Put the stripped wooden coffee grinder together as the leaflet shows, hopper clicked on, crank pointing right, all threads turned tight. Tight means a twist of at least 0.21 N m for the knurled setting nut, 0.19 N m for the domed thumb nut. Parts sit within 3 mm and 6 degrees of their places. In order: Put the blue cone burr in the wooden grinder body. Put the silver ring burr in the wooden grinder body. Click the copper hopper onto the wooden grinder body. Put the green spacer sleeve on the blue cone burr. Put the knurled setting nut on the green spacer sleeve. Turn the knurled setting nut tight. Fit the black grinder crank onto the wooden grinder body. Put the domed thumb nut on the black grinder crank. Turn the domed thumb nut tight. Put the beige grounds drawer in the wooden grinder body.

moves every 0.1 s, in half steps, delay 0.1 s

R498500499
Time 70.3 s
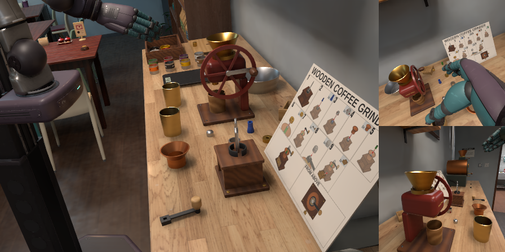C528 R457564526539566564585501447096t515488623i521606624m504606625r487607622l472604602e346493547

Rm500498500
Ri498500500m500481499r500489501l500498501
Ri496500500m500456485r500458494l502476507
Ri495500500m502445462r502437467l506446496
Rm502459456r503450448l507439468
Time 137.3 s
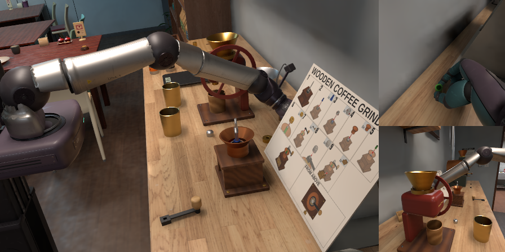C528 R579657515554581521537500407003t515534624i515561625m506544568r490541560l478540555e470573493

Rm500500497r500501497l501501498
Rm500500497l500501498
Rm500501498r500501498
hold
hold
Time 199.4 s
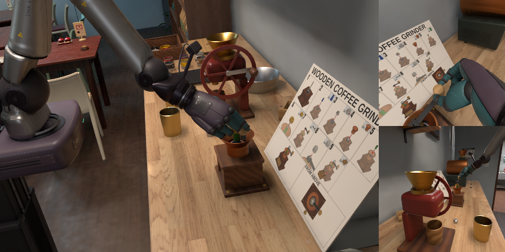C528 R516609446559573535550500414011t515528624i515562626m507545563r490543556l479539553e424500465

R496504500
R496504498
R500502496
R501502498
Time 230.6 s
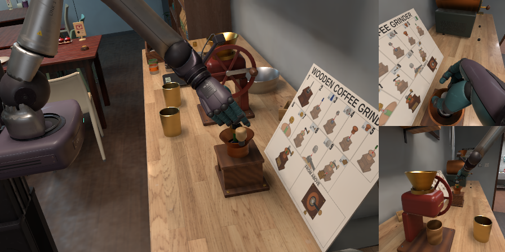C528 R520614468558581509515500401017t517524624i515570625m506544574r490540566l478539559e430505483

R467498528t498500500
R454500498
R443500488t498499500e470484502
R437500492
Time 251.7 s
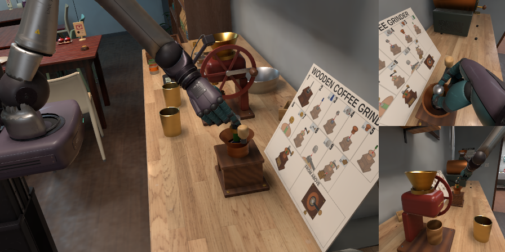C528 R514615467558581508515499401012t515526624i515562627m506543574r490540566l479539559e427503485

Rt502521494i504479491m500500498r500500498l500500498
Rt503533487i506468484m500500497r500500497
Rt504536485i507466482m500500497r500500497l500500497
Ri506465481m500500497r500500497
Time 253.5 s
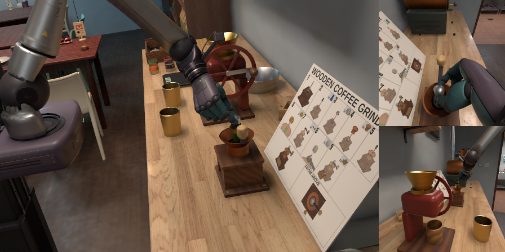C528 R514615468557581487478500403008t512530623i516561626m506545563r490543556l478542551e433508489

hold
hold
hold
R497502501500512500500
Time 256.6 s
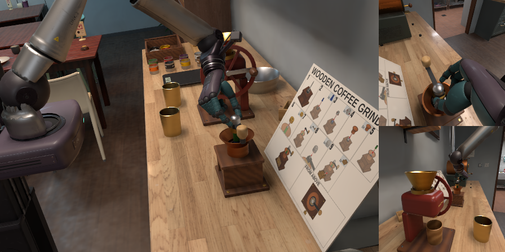C528 R514615469547581464439500421025t513519624i516575625m506543569r490540559l478540554e442516492

Ri499498500m500500505r500501505l500499504
Rt501501500l500499504
Ri500499500l500501503
Rr500500502l501500502
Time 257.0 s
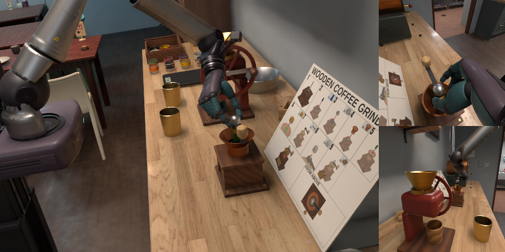C528 R514615468547581464439500421022t515521624i515573625m506543574r490541565l479539560e442516492

hold
Rr500499501
R496496498r500499501
R489476503500498500500
R481456510500494500500
R474446511500482500500
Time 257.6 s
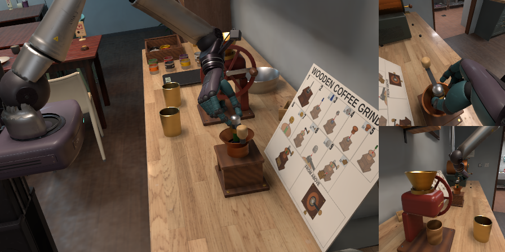C528 R513612469547581465440500420022t515521624i515573625m506543574r490540566l479539560e440514492

R469448508500470500500e437448487
R463454501500462500500e428446483
R461460497500458500500
R459466492500460500500
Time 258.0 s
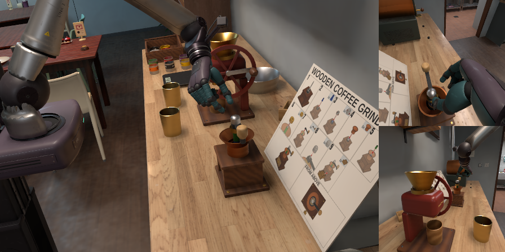C528 R508604471553581474456500410022t515521624i515573625m506543574r490540566l479539560e429505488

R460472490500464500500
R471482494500474500500
R484492496
hold
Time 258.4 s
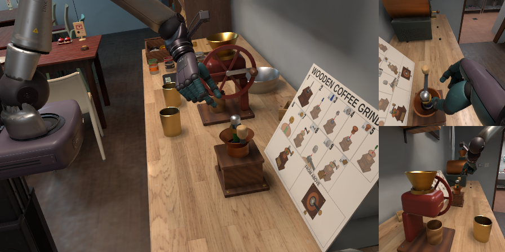C528 R503601470557581484472500404022t515521624i515573625m506543574r490540566l479539560e420500484

hold
hold
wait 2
B500501500
B498507500
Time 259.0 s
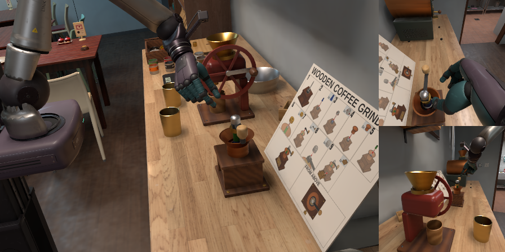C528 R503601470557581484473500404022t515521624i515573625m506543574r490540566l479539560e420500484

B495517500
B491530500
B488541500
B485550500
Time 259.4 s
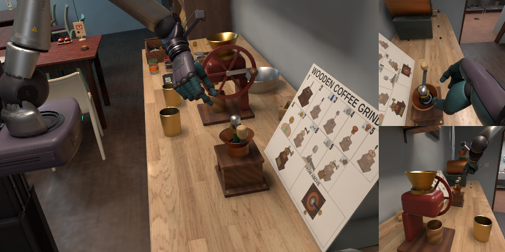C528 R499601478556581484472500404022t515521624i515573625m506543574r490540566l479539560e415500495

B484556500
B483560500
B483560500
B483558500
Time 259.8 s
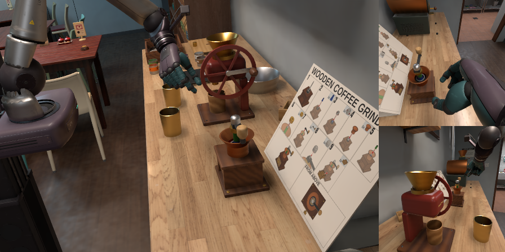C528 R488601503557581484472500404022t515521624i515573625m506543574r490540566l479539560e404500520

R497498496 B484553500
B487546500
B490536500
B493525500
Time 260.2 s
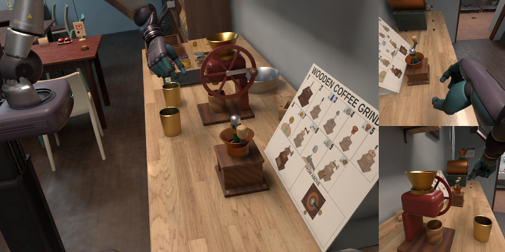C528 R479601524557581484472500404022t515521624i515573625m506543574r490540566l479539560e396500539

B496513500
hold
hold
hold
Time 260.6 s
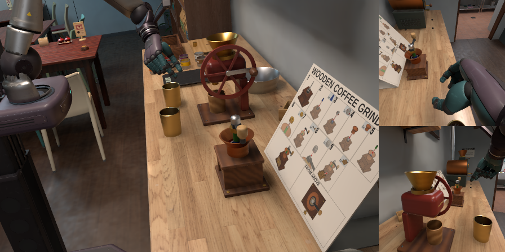C528 R477601528557581484472500404022t515521624i515573625m506543574r490540566l479539560e394500542

hold
hold
hold
hold
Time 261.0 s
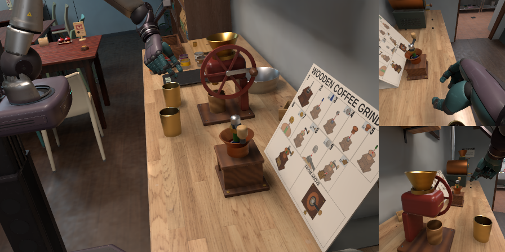C528 R477601529557581484472500404022t515521624i515573625m506543574r490540566l479539560e394500542

hold
Rt500499501i500502501m500500502
Rt500491502i501511502m499501514
Rt500479501i503521501m498517537
Rt501472499i507526499m497540546
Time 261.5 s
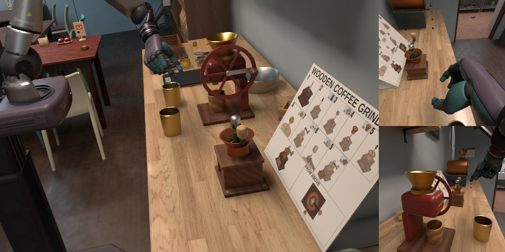C528 R477601529557581484472500404031t514516626i516581627m506543583r490540566l479539560e394500542

Rt501476497i505519498m499554534
Ri505511498m502543515
Rm503527502
Ri502502499
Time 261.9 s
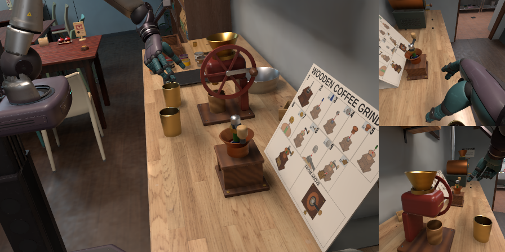C528 R477601529557581484472500404096t515489623i522604625m505599626r490540566l479539560e394500542

hold
hold
hold
R526516498499486497500t500517502i500491500m500488500
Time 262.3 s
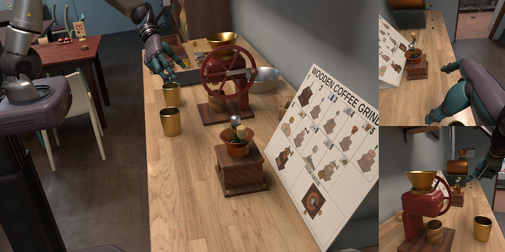C528 R477601529557581484472500404096t515488623i523601626m507606625r490540566l479539560e394500542

R556534497500472496500
R581550495498462495500t500514501i500492500m500489500
R594556497499456493500t499509499i501492499m500488500
R598558497499454493500t499510500i500491500m500488500
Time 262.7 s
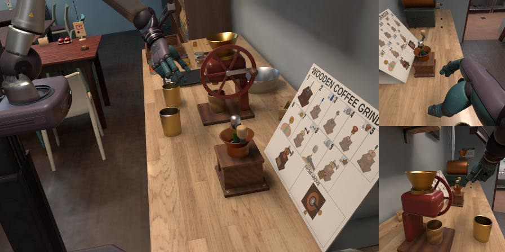C528 R487606529560580492487500401073t516505625i523592626m506594626r490540566l479539560e401503544

R598560497502452492500t500511500i500491500m500488500
R599560496502450492500t500504500i500490500
R601560496502450492500t500502500i500496500m500495500
R601560496502450492500t500502500i500495500m500496500
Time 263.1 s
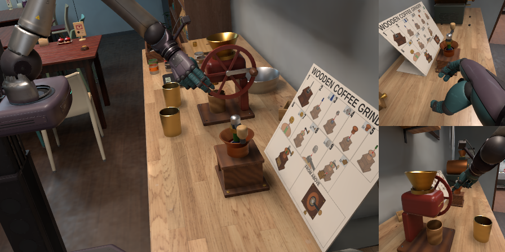C528 R504616530563577509515500401050t515515625i524579626m506580626r490540566l479539560e412511546

R603562497502452492500t500503499i500498499m500497499l500500499
R600564498503452495500t501515498i499491499m500492498r500500498l500500498
R602564499503452495500t500505499i500496499m500496499r500500499l500500499
R602564499505452496500t500498500i500501500m500501500r500500501l500500501
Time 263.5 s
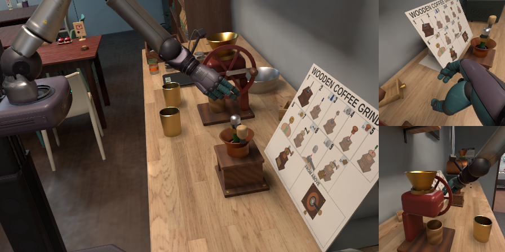C528 R522627531561575527541499409035t515523624i523573625m506573624r490540565l479539559e425522543

R605564498505452494500m500504501r500500501
R606562499505450494500t500495501
R606560501505452494500
R598552499505456494500
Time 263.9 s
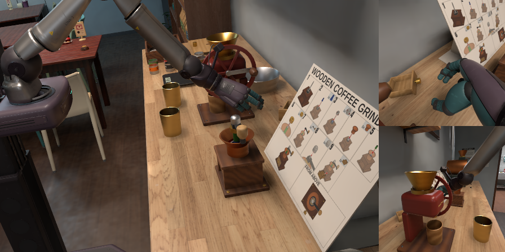C528 R539638532552573545565500424044t515518624i523576625m506576625r490540566l479539560e438536522

R582544498505464494500
R553526494505476496500
R526512493
hold
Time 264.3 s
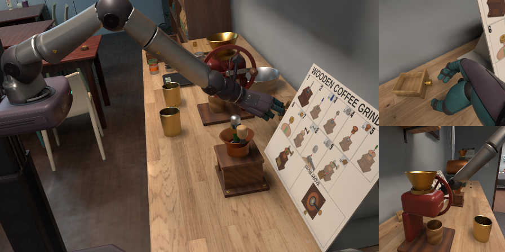C528 R551645533544571556578501438044t515517625i523576625m506576625r490540566l479539560e443551506

hold
R500498500
hold
R511506501501494498500
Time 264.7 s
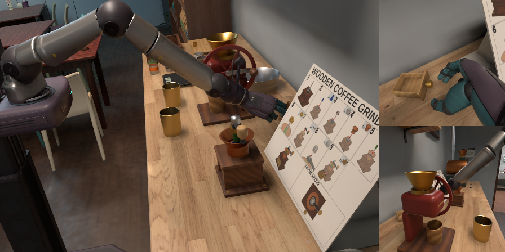C528 R552646533543570557579501439044t515517625i523576625m506576625r490540566l479539560e443551505

R533520506501484498500
R553534510502476496500
R568542513504470497500
R562544512504476497500
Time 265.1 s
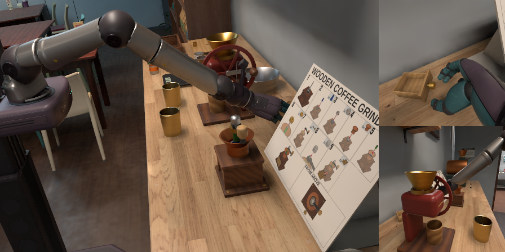C528 R558649535538569561585500447044t515517625i523576625m506576625r490540566l479539560e445567498

R545544512
R524536515
R510522516
hold
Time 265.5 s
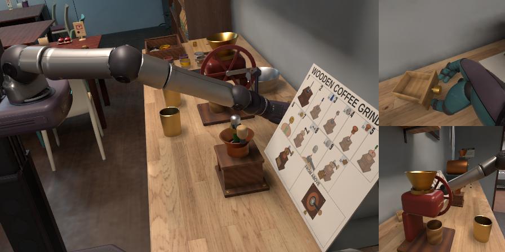C528 R565656538533568565589500454044t515517625i523576625m506576625r490540566l479539560e446583499

hold
hold
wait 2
R497496501
R498496504
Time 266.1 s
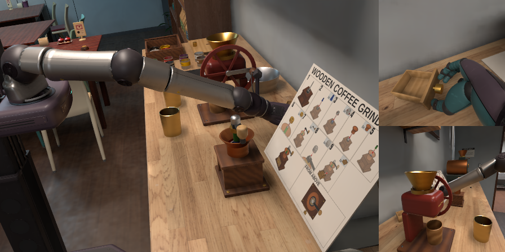C528 R566657538534568565589500454044t515517625i523576625m506576625r490540566l479539560e446583499

hold
hold
hold
Rt500506500i500496500m500495500
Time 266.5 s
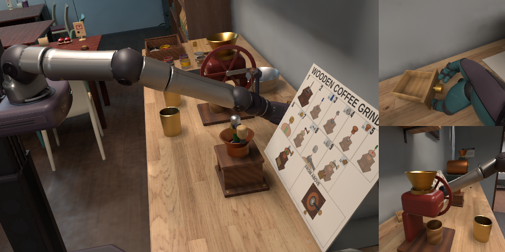C528 R566657539534568565589500454044t515517625i523576625m506576625r490540566l479539560e446583500

hold
Rt500506500i500496500m500495500
Rt500505500i500496500m500495500
Rt500504500i500496500m500495500
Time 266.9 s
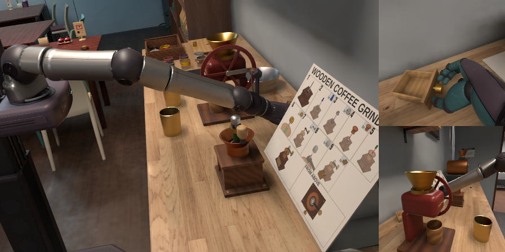C528 R566657539534568565589500454032t515524625i523571625m506570625r490540566l479539560e446583500

Rt500504500i500496500m500495500
Rt500505500i500496500m500495500
Rt500505500i500496500m500495500
Rt500505500i500496500m500495500
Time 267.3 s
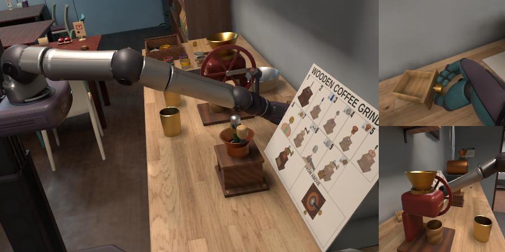C528 R566657539534568565589500454021t515530625i523566625m506564625r490540566l479539560e446583500

Rt500505500i500496500m500495500
Rt500500499i500496501m500501500
Rt500502499i501500500m500498499
Rt501516495i499495498m499492497r500500499l500501498
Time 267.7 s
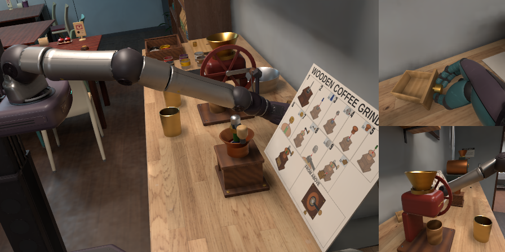C528 R566657539534568565589500454019t515530625i524563626m507563626r490540566l479539560e446583500

Rt503529489i498489495m499486494r500500497l501500497
Rt504537483i497483493m499482491l501500497
Rm499482491r500500497l501501497
Rr500500497l501500497
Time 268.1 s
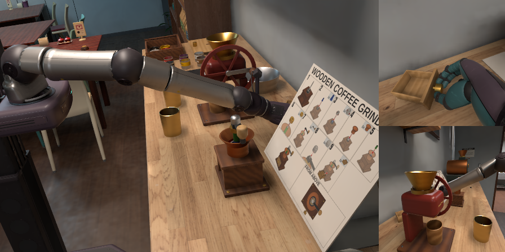C528 R566657539534568565589500454014t515533624i523563625m506562625r490540563l479539557e446583500

Rr500500497l500500498
Rt504531487i499485495m500483492r500500497l500500498
Rt505534484i498483494m500481491r500500497l500500498
Rt504531486i498485495m500483492l500501498
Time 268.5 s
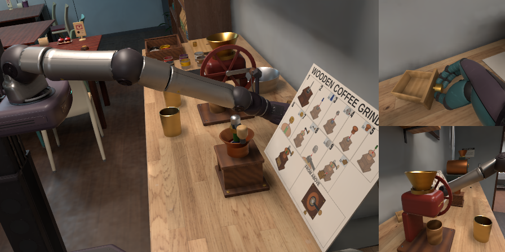C528 R566657539534568565589500454014t515533624i524563625m507562626r491540559l479540553e446583500

Rt503524491i498488496m499486494r500501498l500501498
Rl501498501
hold
hold
Rl501500501
Rt503525490i498489496
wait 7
R496498498
hold
hold
hold
R485470494
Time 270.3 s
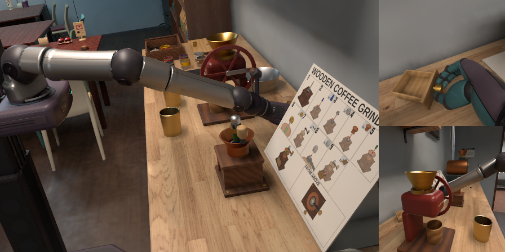C528 R566657539534568565589500454015t515533624i523563625m506562626r491541558l480538554e446583499

R468442488501502498500
R441426471504506497500
R411428458506510497500
R392436448508514497500
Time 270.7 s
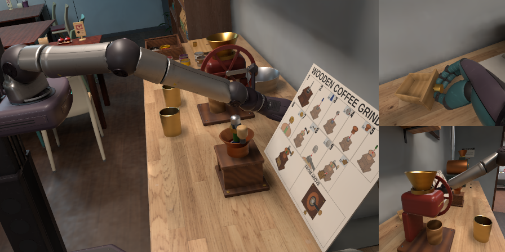C528 R560648536536567565588500452014t516533624i523563625m506561626r491541558l480538554e442567492

R382442445508514497500
R378448445506514497500
R376454444506514497500
R376462444504514497500
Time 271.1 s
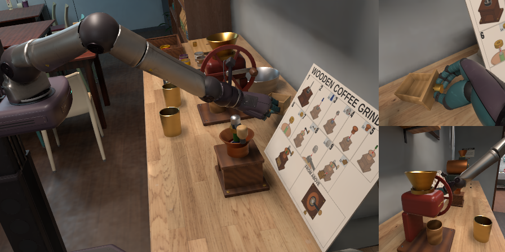C528 R541639527543564564583500445014t516533624i523563625m506561626r491541558l480538554e432549481

R374470443504514497500
R374478443503516499500
R374488443503516499500
R374496443500516500500
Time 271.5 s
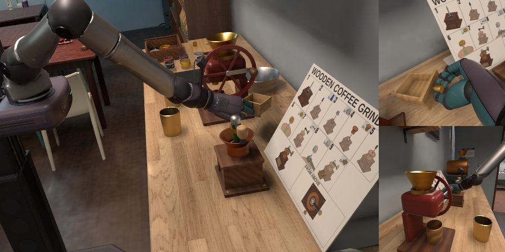C528 R521634516549562561578500437014t516533624i523563625m506561626r491541558l480538554e419538473

R372502442500516500500
R373506440499516502500
R376512440499516502500
R378514436498518504500
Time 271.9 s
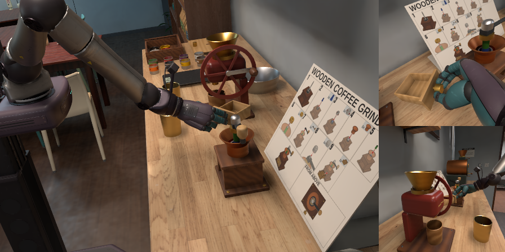C528 R500635506555563555571500430014t516533624i523563625m506561626r491541558l480538554e408532466

R380518435498518504500
R382520432498520504500
R387522427498522504500
R394524418498528504500
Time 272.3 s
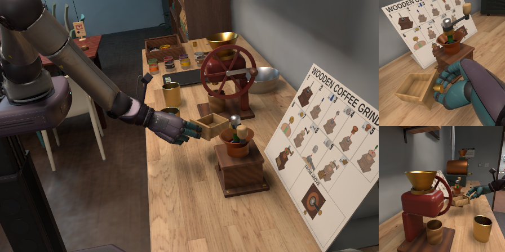C528 R481638494559565548563500422014t516533624i523563625m506561626r491541558l480538554e398531461

R403526409498532504500
R420530397498536504500
R439532389498540504500
R463532381498544504500
